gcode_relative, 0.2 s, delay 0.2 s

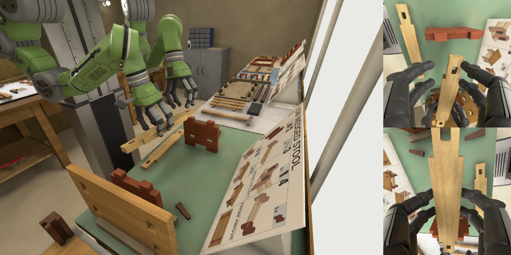R 378 -128 200, 21 7 -98, -96 18 -20, 37, tips 19 -26 146, 18 27 146, -18 27 146, -18 -26 146. L 381 22 226, 22 -17 -96, 97 -4 23, 44, tips 19 30 146, 18 -30 146, -18 -30 146, -18 30 147. Base. Camera 699 -485 485, -42 74 -52, 88 47 -4

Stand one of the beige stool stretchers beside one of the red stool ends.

T1 G91 G1 X6.6 Y3.1 Z-2.6 A0.7 B3.5 C-6.7 S22.3
T2 G91 G1 X1.7 Y4.3 Z-2.0 A-1.7 B0.4 C7.8 S44.1
